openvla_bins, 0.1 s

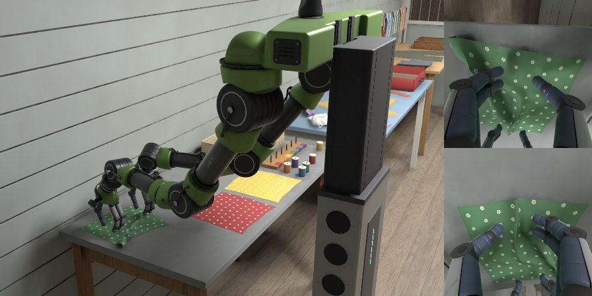R -300 224 1888, 1 94 34, 75 22 -63, 45, tips 0 -32 146, 12 31 147, -12 31 147. L -393 267 1765, 1 94 35, -83 -19 52, 45, tips 0 32 146, 12 -31 147, -12 -30 147. Base. Camera 897, -1 -94 -35

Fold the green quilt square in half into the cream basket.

127 131 129 128 129 128 93 128 128 128 128 128 128 128 128 128 128 131 129 128 128 128 92 128 128 128 128 128 128 128 128 128 128 128 128
